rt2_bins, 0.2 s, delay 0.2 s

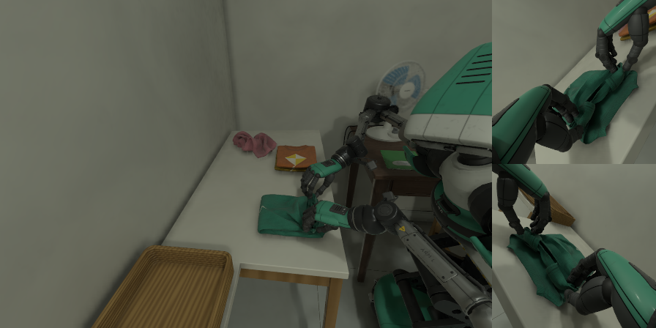R 527 -68 37, 35 22 -91, 78 47 42, 12, tips 16 36 123, 21 61 125, 4 63 125, -13 62 122, -28 61 110. L 524 86 36, 37 -21 -91, -79 45 -42, 11, tips 15 -36 123, 21 -62 125, 4 -63 125, -13 -61 122, -29 -62 110. Base. Camera 578 640 553, 21 -85 -48, -98 -19 -9

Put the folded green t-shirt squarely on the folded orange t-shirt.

0 128 128 128 128 128 128 169 128 129 128 128 128 128 128 128 128 128 128 128 128 131 127 128 128 128 128 128 128 171 128 127 129 128 128 128 128 128 128 128 128 128 128 125 127 128 128 128
